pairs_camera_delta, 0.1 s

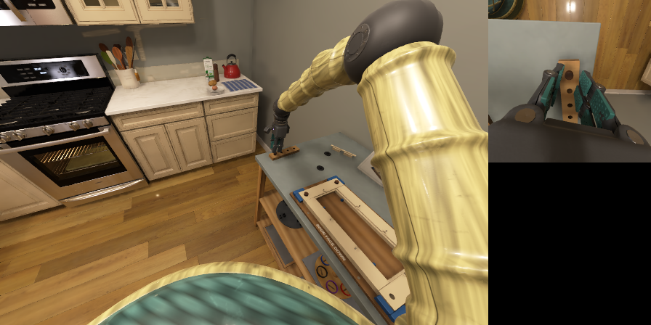R 175 -84 890, 0 74 68, -14 -67 73, 30. Base. Camera 618, 0 -73 -68

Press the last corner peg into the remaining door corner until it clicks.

position x=+0 y=+0 z=-1 rotation rx=+0.2 ry=+0.1 rz=-0.1 | base forward=+0 left=+0 turn_left=+0.0
